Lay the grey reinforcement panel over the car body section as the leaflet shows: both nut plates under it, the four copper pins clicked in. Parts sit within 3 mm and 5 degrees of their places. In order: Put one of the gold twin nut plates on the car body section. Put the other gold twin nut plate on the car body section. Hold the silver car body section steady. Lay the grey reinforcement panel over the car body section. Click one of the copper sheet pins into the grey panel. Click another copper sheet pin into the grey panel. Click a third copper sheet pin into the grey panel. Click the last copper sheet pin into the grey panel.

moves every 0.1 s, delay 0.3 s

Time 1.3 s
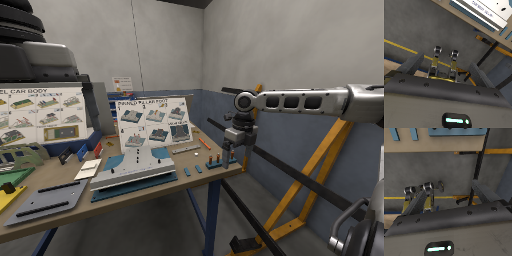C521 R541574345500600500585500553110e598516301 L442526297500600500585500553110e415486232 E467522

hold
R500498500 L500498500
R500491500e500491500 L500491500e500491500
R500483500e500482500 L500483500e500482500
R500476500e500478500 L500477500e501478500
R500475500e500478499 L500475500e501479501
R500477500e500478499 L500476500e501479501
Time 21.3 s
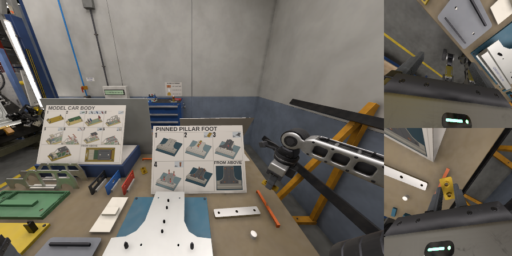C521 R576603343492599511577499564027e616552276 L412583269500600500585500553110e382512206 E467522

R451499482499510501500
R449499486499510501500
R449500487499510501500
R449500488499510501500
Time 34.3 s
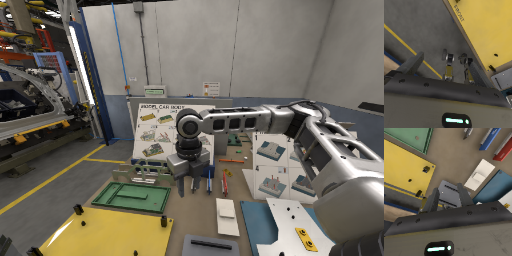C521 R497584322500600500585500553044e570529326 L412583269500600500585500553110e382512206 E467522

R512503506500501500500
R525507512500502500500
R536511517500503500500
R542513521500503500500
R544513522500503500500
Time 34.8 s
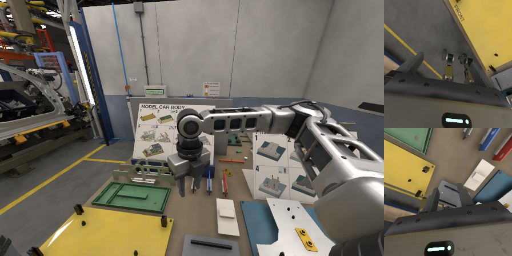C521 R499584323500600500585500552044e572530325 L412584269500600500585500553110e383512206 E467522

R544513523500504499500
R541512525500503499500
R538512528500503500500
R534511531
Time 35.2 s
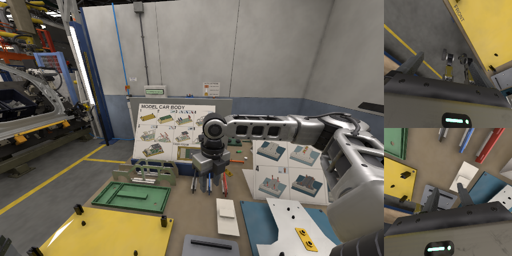C521 R517590331499600500587501549044e588536317 L412584269500600500585500553110e382512206 E467522

R529511533
R523510535501501499500
R519509537
R515507538e491496507
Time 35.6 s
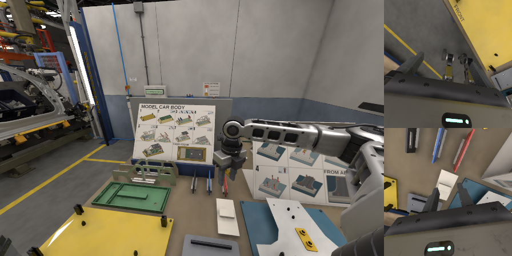C521 R534595343499600499589501545044e598540309 L412584269500600500585500553110e382512206 E467522

R513506537
R510504536
R508504534
R506503533
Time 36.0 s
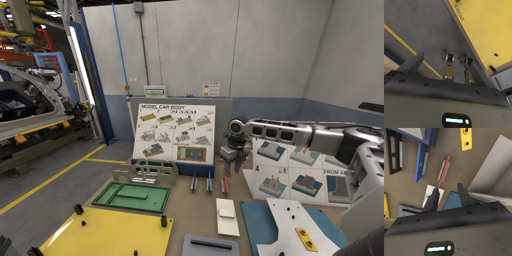C521 R543599359500600499590500544044e596540311 L412584269500600500585500553110e382512206 E467522

R505502531
R504505529
R503510526
R502517517
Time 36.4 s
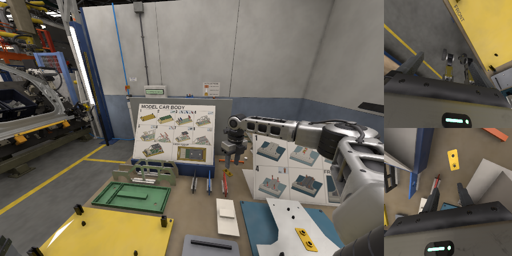C521 R547601374500600500590500544044e590540316 L412584269500600500585500553110e382512206 E467522

R501523509
R501524504
R500521502
R499512500e498501502
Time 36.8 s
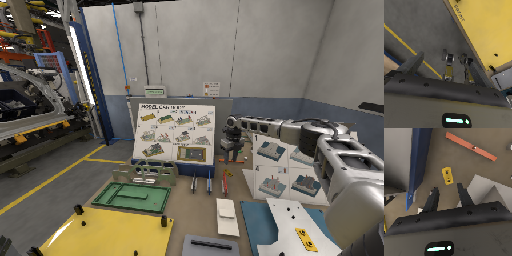C521 R549605385500600500590500544044e582541321 L412584269500600500585500553110e382512206 E467522

R499504500e499498501
R500500500
hold
hold
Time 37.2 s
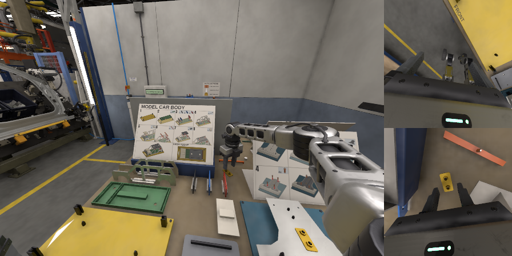C521 R549614386500600500590500544044e580543323 L412584269500600500585500553110e382512206 E467522

hold
hold
R499508499
R499516499500501501500
R499517500
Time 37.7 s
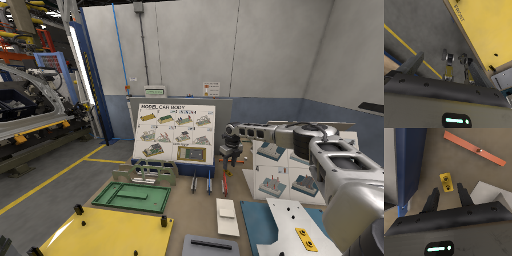C521 R549614386500600500590500544044e580543323 L412584269500600500585500553110e382512206 E467522

R500514500
R500512500
R500510500
R499505500
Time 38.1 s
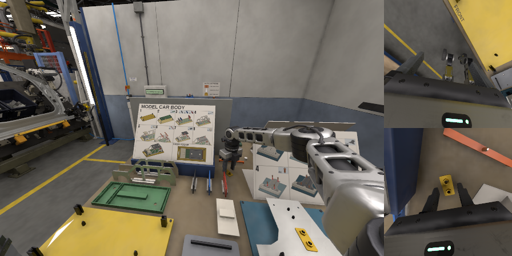C521 R549620386499600500590501543044e579545323 L412584269500600500585500553110e382512206 E467522

hold
R500502500
hold
R500502500499500500460
R500502500499500500460
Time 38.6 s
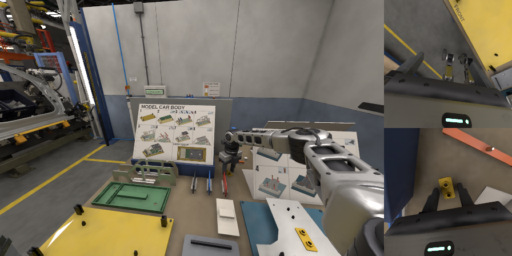C521 R549623386500600500590500543044e578546323 L412584269500600500585500553110e382512206 E467522

R499502499500500500461
hold
R500500500
R500488500
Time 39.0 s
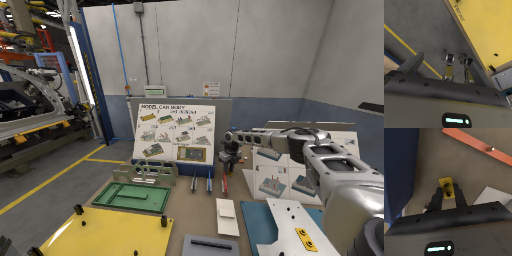C521 R549623386500600500590500543027e578546324 L412584269500600500585500553110e382512206 E467522

R500473499
R501461497
R500458493e510484494
R497467479
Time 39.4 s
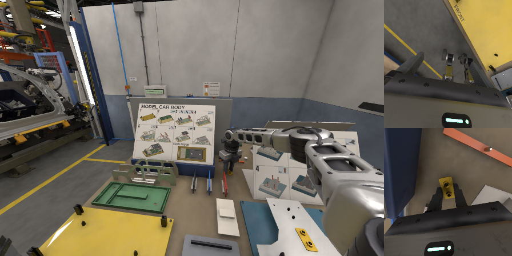C521 R549619385500600500590500543027e579546323 L412584269500600500585500553110e382512205 E467522

R495478463
R495487452
R496493448499502500500
R499497446499505500500
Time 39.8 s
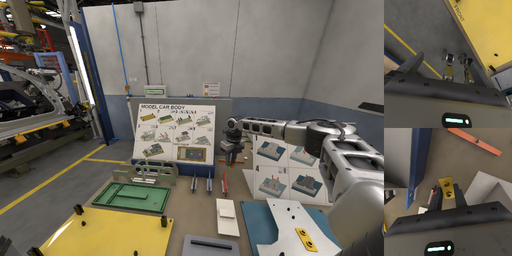C521 R548604379500600500590500543027e585540319 L412584269500600500585500553110e382512206 E467522

R502498446499506501500
R509498447499508501500
R517498449499511500500
R528499455499514500500e526513456
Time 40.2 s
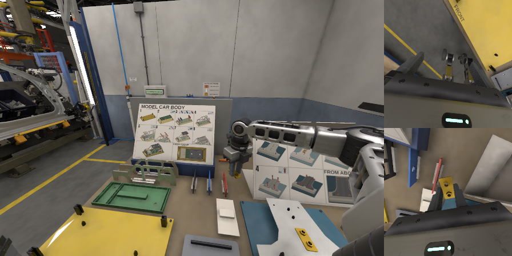C521 R547601356500600501592500539027e598541309 L412584269500600500585500553110e382512206 E467522

R537500463499517500500
R545502471499518500500
R550503477499518500500
R550503480500517500500e512511447
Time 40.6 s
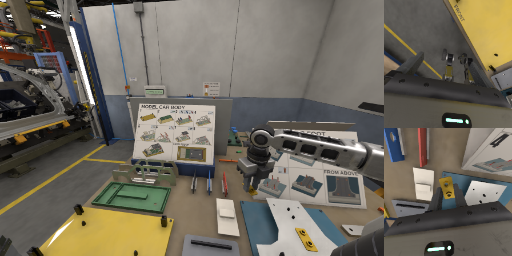C521 R556600336500600501598500522027e610545292 L412584269500600500585500553110e382512206 E467522

R546505482500516500500e507511452
R533512487500512499500e503507467
R520518493500507499500e501502481
R509513497e500501492
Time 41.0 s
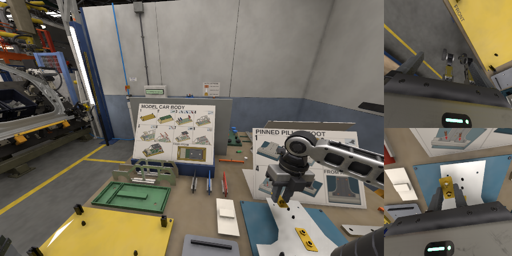C521 R577601325499600501600501495027e618550268 L412583269500600500585500553110e382512206 E467522

R502504499500501500500
R500500500
hold
hold
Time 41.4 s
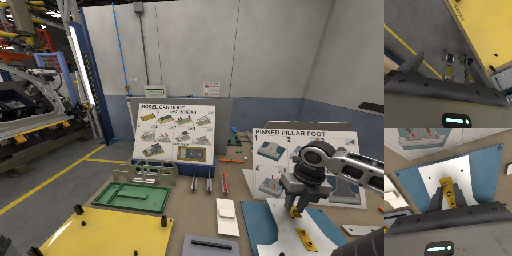C521 R584606322500600501599500486027e618553258 L412584269500600500585500553110e382512206 E467522

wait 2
R500506500499500500500
R500511500498500500500
R499511500498500500500
R499508501
R500506500
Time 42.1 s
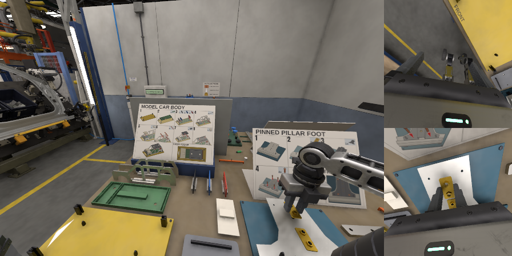C521 R584608322500600499599500486027e618552259 L412584269500600500585500553110e382512206 E467522

R500505501
R500503501
hold
hold
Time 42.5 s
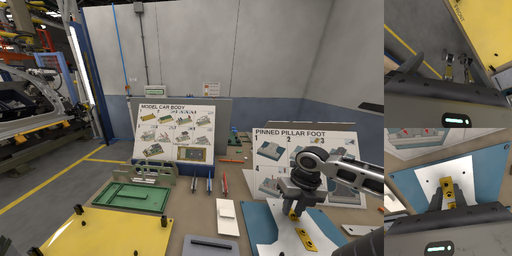C521 R584612322500600498599500486027e618552260 L412584269500600500585500553110e382512206 E467522

R500502501500500500517
hold
hold
hold
R500493500
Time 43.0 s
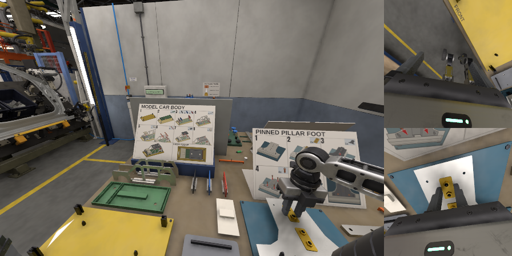C521 R584612323500600499599500486043e618552260 L412584269500600500585500553110e382512206 E467522

R500479500e500501499
R499464499e500503499
R496454500500499500500e500499505
R487453500500497500500e501486512
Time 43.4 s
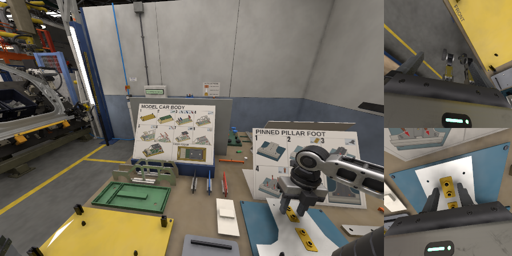C521 R584610322500600498599500486044e618552260 L412584269500600500585500553110e382512206 E467522

R474458500500494500500e500475521
R461470499500491500500e498475528
R451484499500489500500e495484537
R447494499499488500500
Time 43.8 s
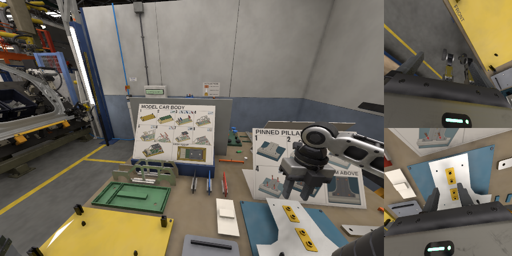C521 R580590323500600499599500489044e618550262 L412584269500600500585500553110e382512206 E467522

R446498499499487500500
R446500499500487501500
R446501498501488501500
R447500499500488501500
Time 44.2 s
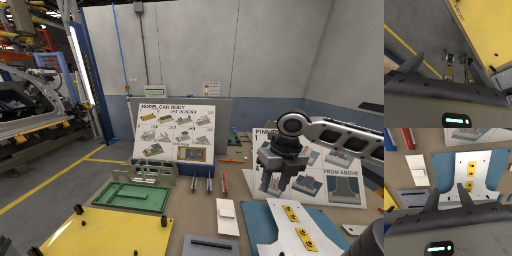C521 R559584322501600499600500506044e616542278 L412583269500600500585500553110e382512206 E467522

R447500499500487501500
R446500499500487500500e458497546
R446500499501488500500e453496543
R446500500501488501500e451496537
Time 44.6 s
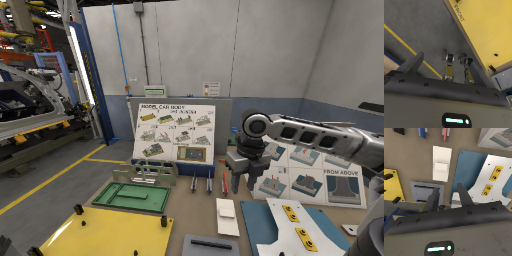C521 R535584322500600499597500525044e605541300 L412583269500600500585500553110e382512206 E467522

R447500500500488501500e451496531
R453500499500489501500
R462500499500491501500
R475500499500494501500
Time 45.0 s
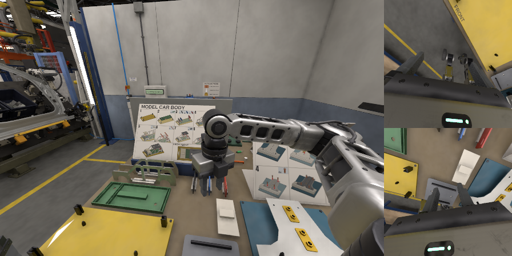C521 R511584322500600500591500543044e585541319 L412584269500600500585500553110e382512206 E467522

R489500500
hold
hold
hold
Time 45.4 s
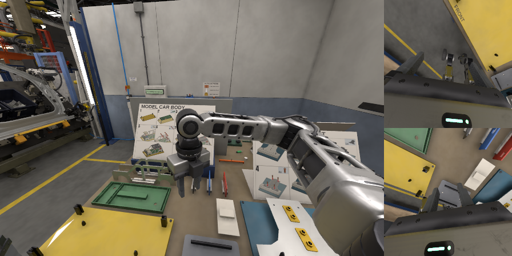C521 R497584322500600499585500553044e569539327 L412584269500600500585500553110e382512206 E467522

B500500505
B500500513
B500500523
B500500532
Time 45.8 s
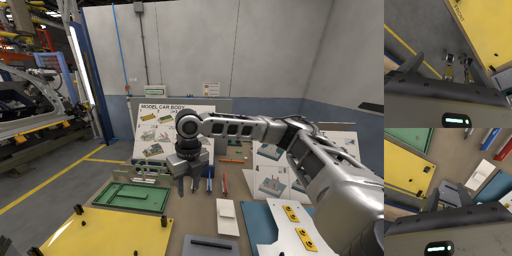C521 R497584322500600499585501553044e569539327 L412584269500600500585500553110e382512206 E467522

R499500499 B500500541
L500500499 B500500549
L499500499 B500500556
B500500562
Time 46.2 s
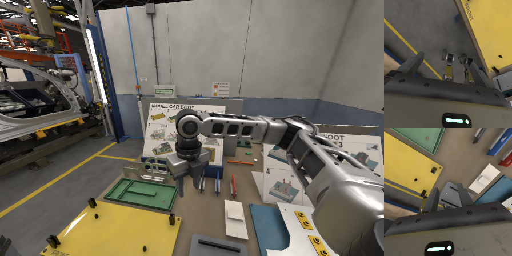C521 R497584322500600499585501553044e570539326 L412584269500600500585500553110e382512208 E467522

R500500500500499500500 B500500568
B500500573
R499500500 L500500499 B500500577
B500500579
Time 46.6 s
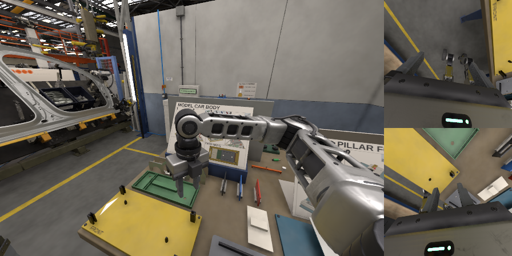C521 R497584322500600499585501553044e571539326 L412584269500600500585500553110e382512208 E467522

B500500580
B500500580
B500500579
B500500577
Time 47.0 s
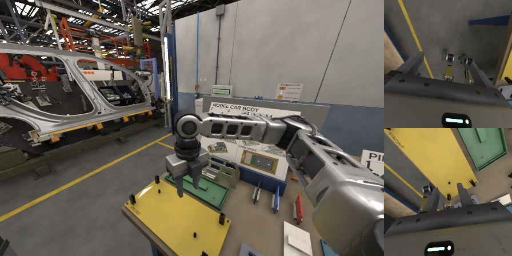C521 R497584322500600499585501553044e571539326 L412584269500600500585500553110e382512209 E467522

B500500574
B500500570
B500500565
B500500558
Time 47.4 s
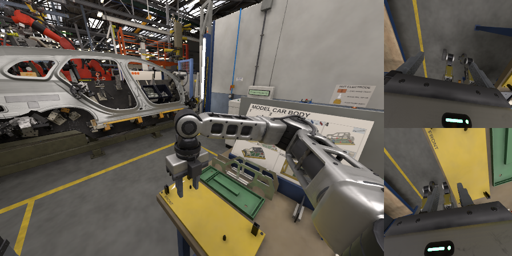C521 R497584322500600499585501553044e571539326 L412584269500600500585500553110e382512209 E467522

B500500551
R501500500 L501500501 B500500544
B500500536
B500500526
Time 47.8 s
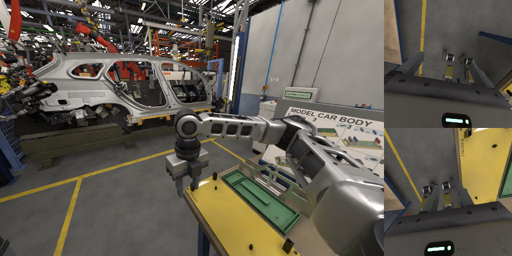C521 R497584322500600499585501553044e570539326 L412584269500600500585500553110e382512207 E467522

B500500517
R501500501 L500500501 B500500508
B504500502
R501500500500501500500 B513500499
